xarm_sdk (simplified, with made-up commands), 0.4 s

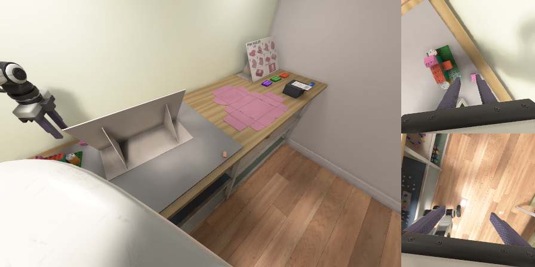R 331 -362 306, 0 0 -100, -16 -99 0, 128. L 213 774 136, -1 14 -99, 74 67 9, 44. Base. Head 30 46. Camera 140 40 564, 60 35 -72, 50 -87 0
right.set_servo_cartesian([330.6, -361.6, 306.5, 179.9, 0.1, -9.5])
right.set_gripper_position(850)
left.set_servo_cartesian([213.0, 774.5, 135.8, 174.8, -6.5, 132.8])
left.set_gripper_position(290)
base.move(0.0, 0.0, 0.0)
head.move(29.9, 45.9)

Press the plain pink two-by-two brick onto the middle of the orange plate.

right.set_servo_cartesian([330.5, -361.5, 306.5, 180.0, 0.1, -9.5])
left.set_servo_cartesian([251.5, 780.7, 82.7, 175.1, -14.3, 129.0])
left.set_gripper_position(294)
head.move(29.8, 45.9)
